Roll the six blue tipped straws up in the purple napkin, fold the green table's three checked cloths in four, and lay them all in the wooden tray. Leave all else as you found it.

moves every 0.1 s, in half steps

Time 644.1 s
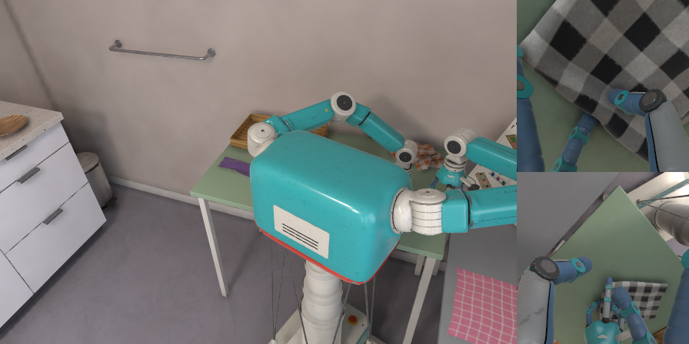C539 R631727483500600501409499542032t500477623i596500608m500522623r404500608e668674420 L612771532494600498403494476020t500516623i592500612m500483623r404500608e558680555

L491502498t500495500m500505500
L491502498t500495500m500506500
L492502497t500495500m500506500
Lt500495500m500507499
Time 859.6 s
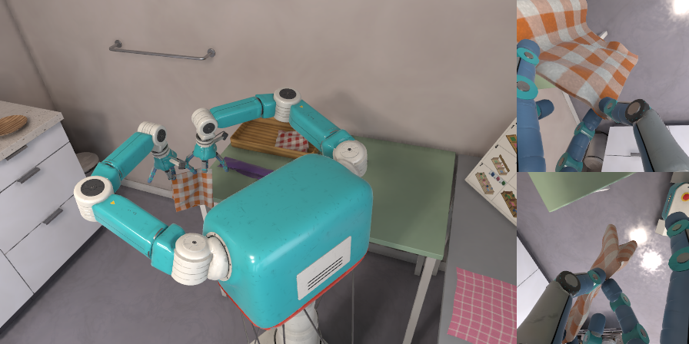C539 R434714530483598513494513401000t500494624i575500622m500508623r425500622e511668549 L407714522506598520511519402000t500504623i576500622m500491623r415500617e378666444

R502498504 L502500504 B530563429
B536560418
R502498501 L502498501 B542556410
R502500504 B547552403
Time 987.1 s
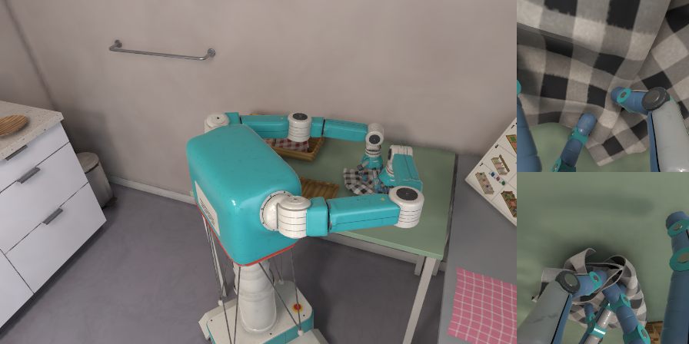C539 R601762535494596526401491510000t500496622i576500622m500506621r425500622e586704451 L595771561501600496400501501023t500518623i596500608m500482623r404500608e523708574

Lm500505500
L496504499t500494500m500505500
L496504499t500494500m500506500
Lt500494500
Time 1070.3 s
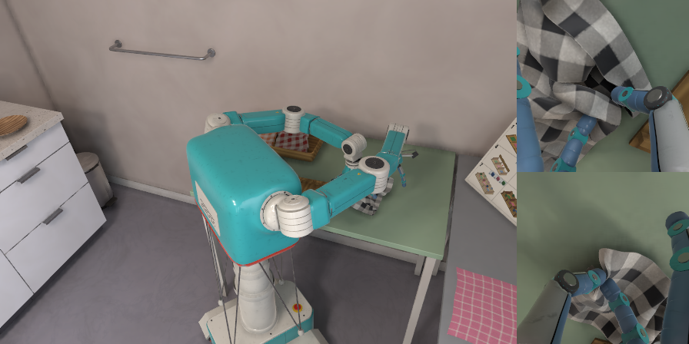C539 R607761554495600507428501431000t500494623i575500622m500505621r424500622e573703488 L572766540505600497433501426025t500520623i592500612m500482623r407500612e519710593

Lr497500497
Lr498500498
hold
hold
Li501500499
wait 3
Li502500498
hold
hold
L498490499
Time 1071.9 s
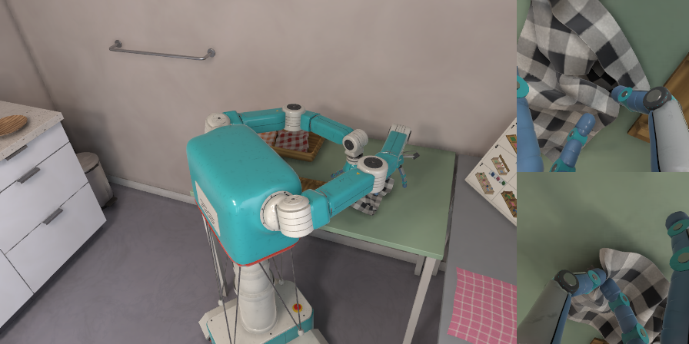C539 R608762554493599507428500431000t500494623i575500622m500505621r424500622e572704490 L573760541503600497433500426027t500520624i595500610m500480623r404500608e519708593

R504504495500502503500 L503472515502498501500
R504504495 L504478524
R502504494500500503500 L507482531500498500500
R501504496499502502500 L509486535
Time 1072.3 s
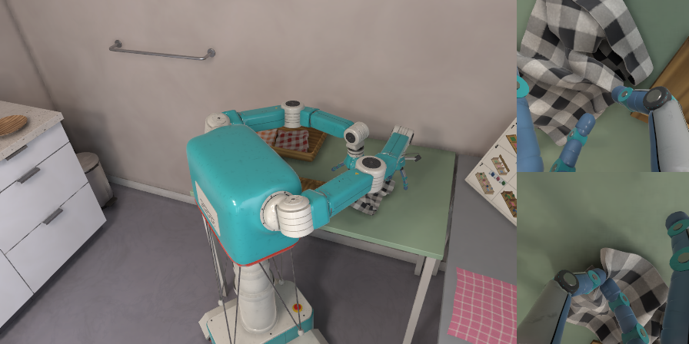C539 R609763553491599507427498431000t500494623i575500622m500505621r424500622e571704491 L574756547503600498434500425027t500520624i595500610m500480623r404500608e519706595

R501504496499502502500 L509490535500498500500
R502504494 L509496535500498500500
R499504494499500502500 L510502533e495494514
R501504496 L510504530500498500500
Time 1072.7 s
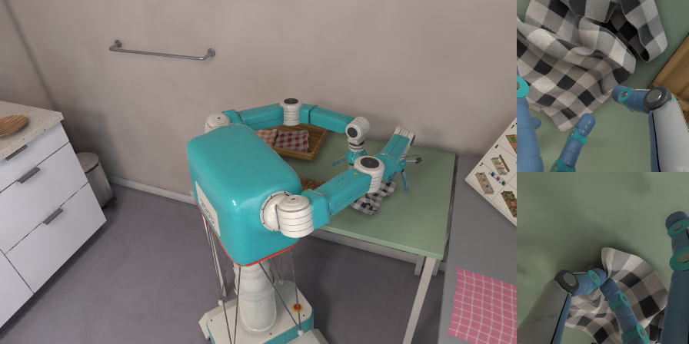C539 R610765552489599506427497432000t500495623i575500622m500505621r424500622e570705492 L577756554503600498435500424027t500520624i595500610m500480623r404500608e517705598

R500504497 L509504527
L506504522
R498500496 L503502515501498498500
L501500508
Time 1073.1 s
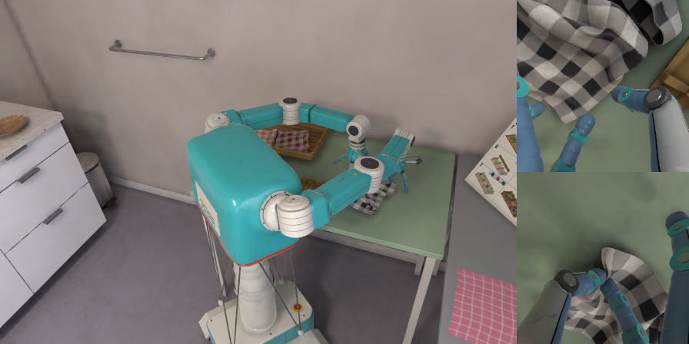C539 R610766551490599506427497432000t500495623i575500622m500505621r424500622e570706492 L578758559503600498436500423027t500520624i595500610m500480623r404500608e517705600

R500498497 L499498502500500500500
hold
hold
hold
L500498500500502500500
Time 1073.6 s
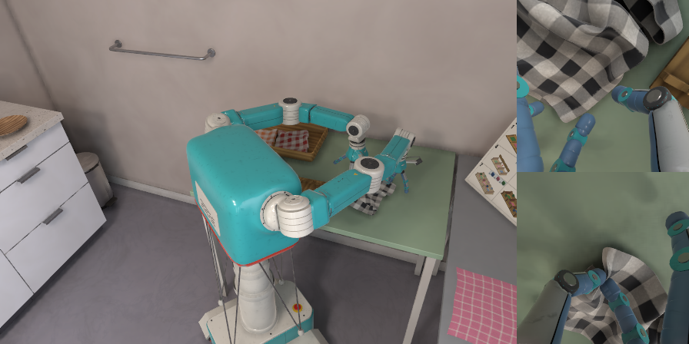C539 R610766551490599506427497432000t500495623i575500622m500505621r424500622e570706492 L579758559503600498436500424027t500520624i595500610m500480623r404500608e517705600

R498496499500502500500 L503500502500504500500
L504500505500506500500
R498498499500502500500 L505500506500508500500
R497498498500502500500 L507502508502510501500
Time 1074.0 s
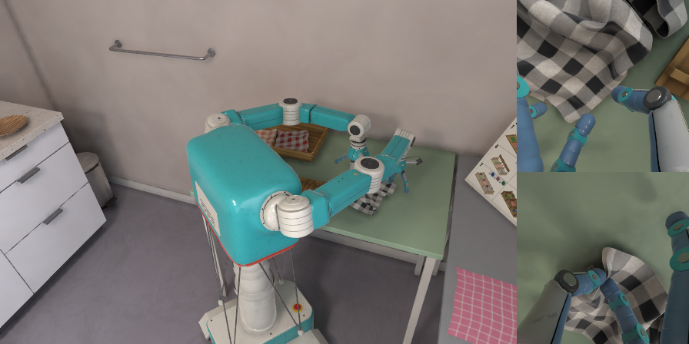C539 R610766551490599507426497433000t500495623i575500622m500505621r424500622e570706492 L580758560502600498432500427027t500520624i595500610m500480623r404500608e517705600

R497498498500504500500 L507502508502512501500
L507500511501512498500
R500496497500502500500 L507500511501512498500
R497496498500504500500 L507502511500512500500
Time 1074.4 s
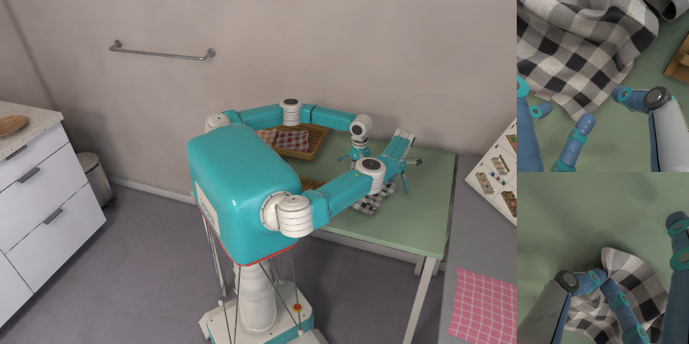C539 R610766551490599507425497434000t500494623i575500622m500505621r424500622e571706491 L581759562502600498426500433027t500520624i595500610m500480623r404500608e517705599

R498498496500504500500 L507502508500512500500
R500498497500504500500 L508502509502512501500
L508502509502512501500
R497496498500502500500 L508506509500512500500
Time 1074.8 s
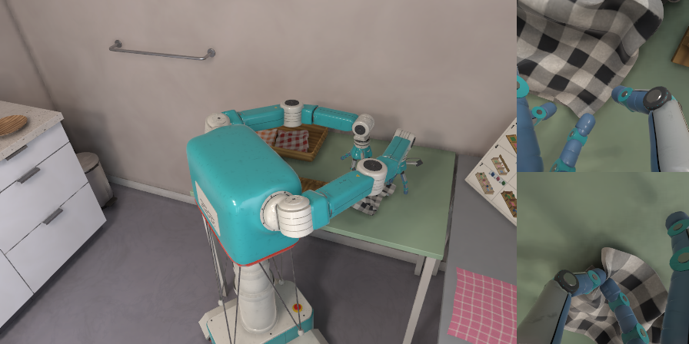C539 R610766551490599507423496436000t500494623i575500622m500505621r424500622e571706490 L584760564501600499420500440027t500520624i595500610m500480623r404500608e518705597

R497496498500504500500 L509510512501510498500
R500496497500504500500 L510514510501510498500
R500496497500504500500 L509514507500510500500
R500496497500504500500 L505512506500508500500
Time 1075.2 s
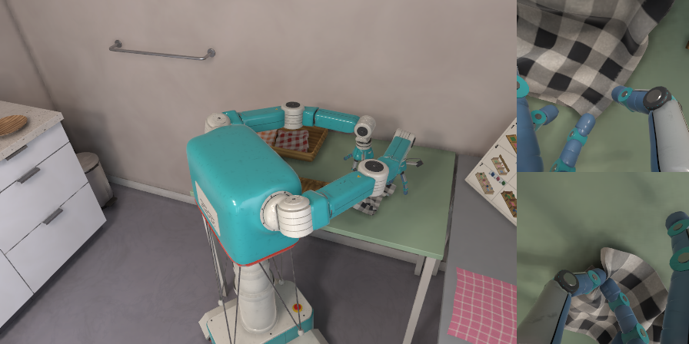C539 R610766550490599507421496439000t500494623i575500622m500505621r424500622e572706489 L586764566501600499415500447027t500520624i595500610m500480623r404500608e519707595

R498498499501504498500 L504508505
hold
R498496499500500500500
R498496499 L498498499
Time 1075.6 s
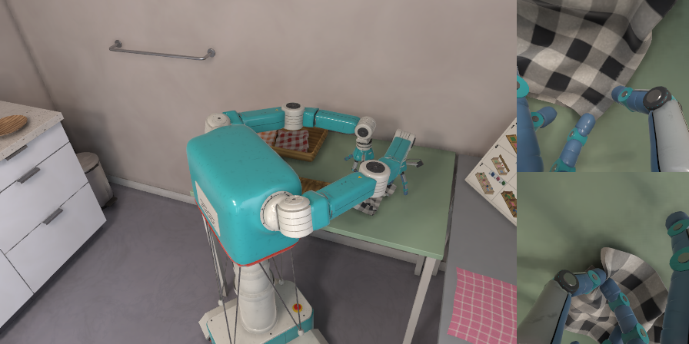C539 R610766550490599508420497440000t500494623i575500622m500505621r424500622e573706487 L587765567501600499415500448027t500520624i595500610m500480623r404500608e519708595

hold
hold
L500498500500502500500
L502500501
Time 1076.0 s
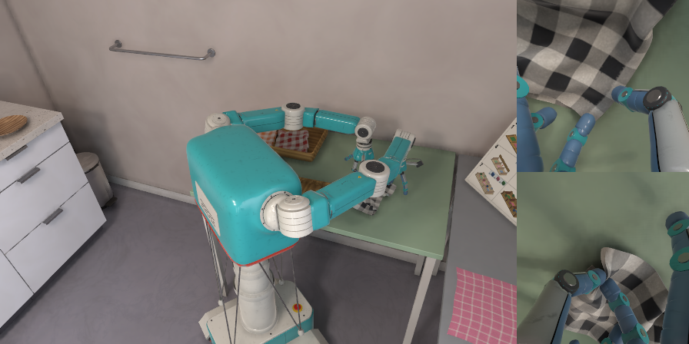C539 R610766550490599508420497440000t500494623i575500622m500505621r424500622e573706488 L587766567501600499414500449027t500520624i595500610m500480623r404500608e519708595

L504504501
L504506501
L503508502
L503510502
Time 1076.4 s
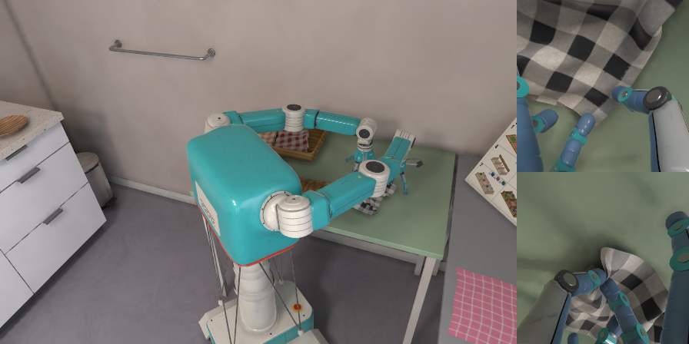C539 R610766550490599508420497440000t500494623i575500622m500505621r424500622e573706488 L588768568501600499414500449027t500520624i595500610m500480623r404500608e519709593

L502512501
L500510500
L498506499
L498504499
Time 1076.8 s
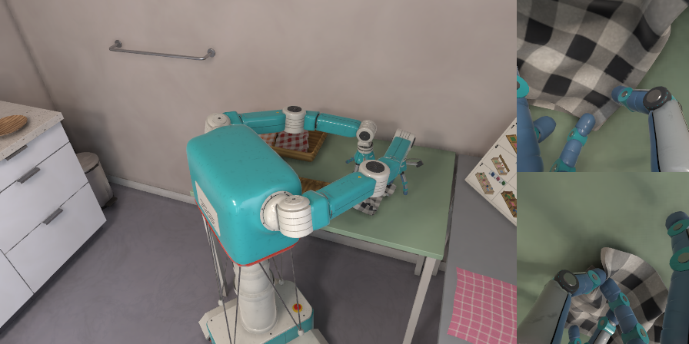C539 R610766550490599508420497440000t500494623i575500622m500505621r424500622e573706488 L588770568501600499414500449027t500520624i595500610m500480623r404500608e519710592

hold
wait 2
L498498499
L498500499
L498502499
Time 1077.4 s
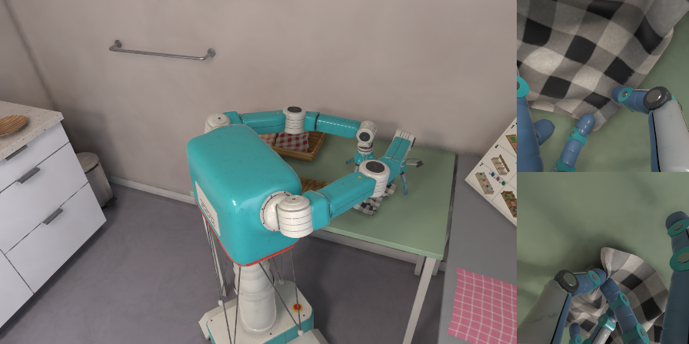C539 R610766550490599508420497440000t500494623i575500622m500505621r424500622e573706488 L588771568501600499414500449027t500520624i595500610m500480623r404500608e519710592

L498504499
L498504499
L497504500
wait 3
Lm500498501
hold
hold
Lt500495500m500503501
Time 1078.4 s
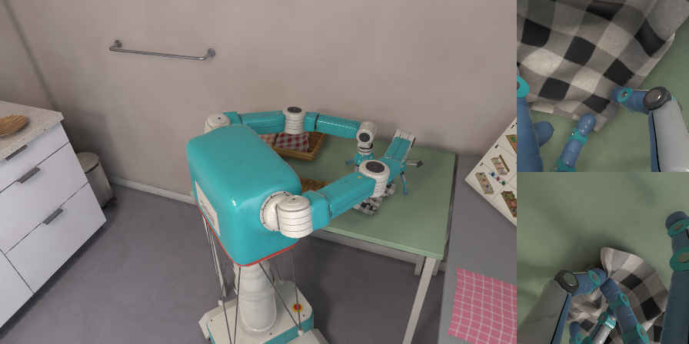C539 R610766550490599508420497440000t500494623i575500622m500505621r424500622e573706488 L588771568501600499414500449025t500520623i595500610m500481623r404500608e519711592

Lm500504501
Lt500495500
Lt500495500m500504500
Lt500495500m500505500
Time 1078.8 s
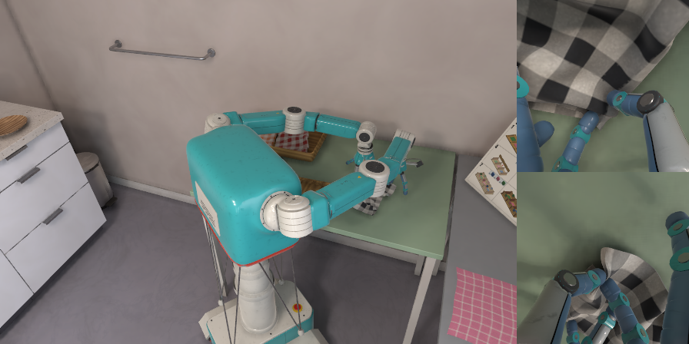C539 R610766550490599508420497440000t500494623i575500622m500505621r424500622e573706488 L588771568501600499414501449015t500514623i595500610m500485623r404500608e519711592

Lt500495500
L498502499t500495500m500504500
Lt500495500m500504501
Lt500495500m500504501
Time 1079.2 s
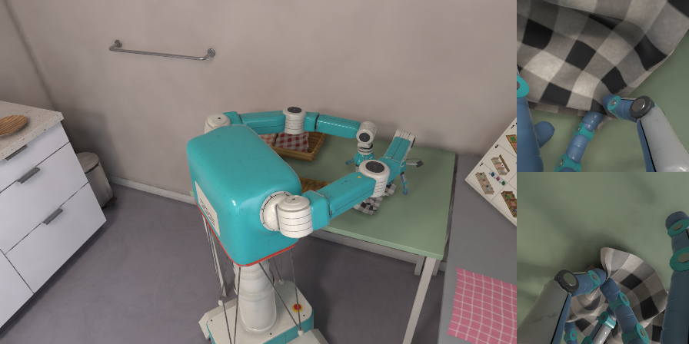C539 R610766550490599508420497440000t500494623i575500622m500505621r424500622e573706488 L588771568501600499414500449005t500508624i595500610m500490623r404500608e519711592

Lt500494499m500505500
R498498499 Lt500493499m500506499
Lt500498499i501500499m500507501
Lt500491495m500511494r501500501
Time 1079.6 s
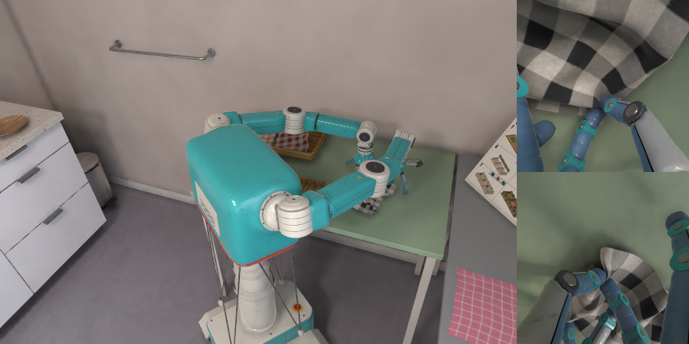C539 R610766550490599508420497440000t500494623i575500622m500505621r424500622e573706487 L588771568501600499414501449000t500506625i595500610m500493625r404500608e519711592

L497504500t500482489i498500501m500523485r505500504
Lt500474482i496500503m500530474
L497502500500500500500t500475483i495500504m500530475r505500504
Li496500503r505500504
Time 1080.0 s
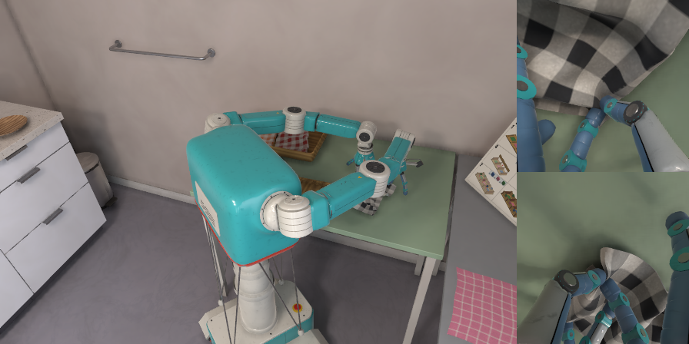C539 R610766550490599508420497440000t500494623i575500622m500505621r424500622e573707487 L588771568501600499414501449000t500505624i588500615m500494624r408500612e519711592

L497504500i497500502m500530476r505500504
Lr506500504
Lr506500504
Li501500499r506500504
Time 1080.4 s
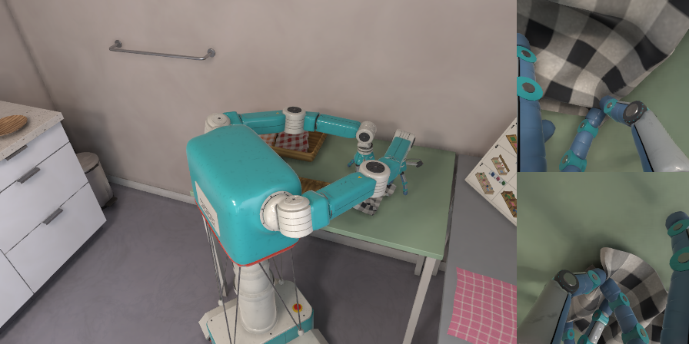C539 R610766550490599508420497440000t500494623i575500622m500505621r424500622e573706487 L588771568501600499414501449000t500505624i583500619m500494624r414500616e519711592

L497502500r506500503
hold
Lr503500502
L497504500r504500502
hold
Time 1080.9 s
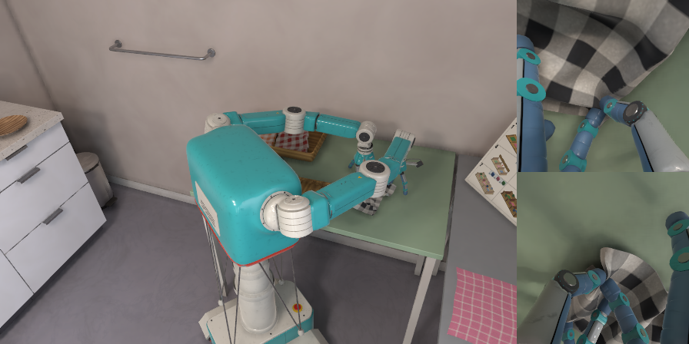C539 R610766550490599508420497440000t500494623i575500622m500505621r424500622e573706487 L588771568501600499414501449000t500505624i581500620m500494624r421500620e519711592

Lr501500500
Lr501500500
Lr501500500
L497502500
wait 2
R498496499 L497500500500498500500
R498494499500502500500 L497496500498496499500
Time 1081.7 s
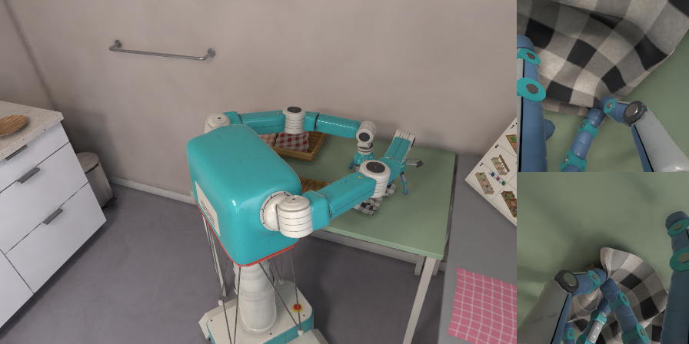C539 R610766550490599508420497440000t500494623i575500622m500505621r424500622e573706487 L588771568502600499415501448000t500505624i581500620m500494624r425500622e519711592

R498492499500504500500 L497492500497494498500
R498492499500504500500 L497486498497492498500
R498492496500504500500 L497482498497490498500
R498490496500504500500 L497480498497490498500
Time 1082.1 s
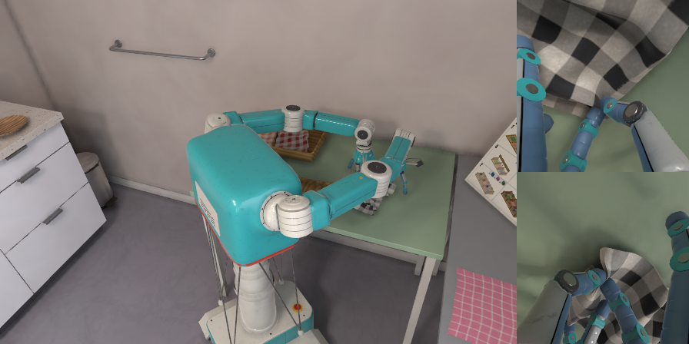C539 R610765550490599508419496442000t500494623i575500622m500505621r424500622e574706486 L588769568503600497418501443000t500505624i581500620m500494624r425500622e518710595

R498490499500506500500 L497482498498490496500
R498490499 L497482498496490495500
R497490498498504499500 L497480500495488496500
R497490498498504499500 L497480498497490498500
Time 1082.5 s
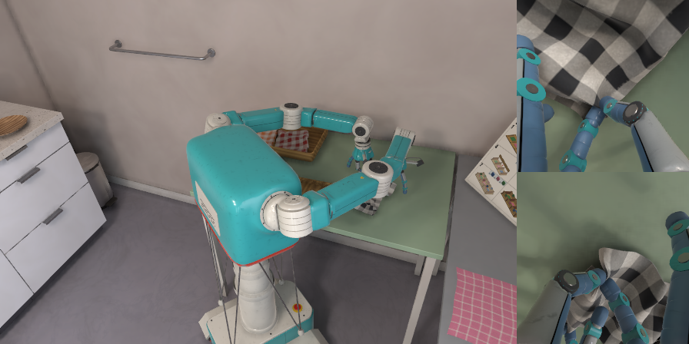C539 R610763550491599508417496445000t500495623i575500622m500505621r424500622e574705485 L588766567507600494423501437000t500505624i581500620m500494624r425500622e517709598

R495484496500504500500 L495476496500492497500
R495478494503502500500 L494472495500494497500
R495470491 L492468491500496497500
R493468489501498498500 L491466488502496497500
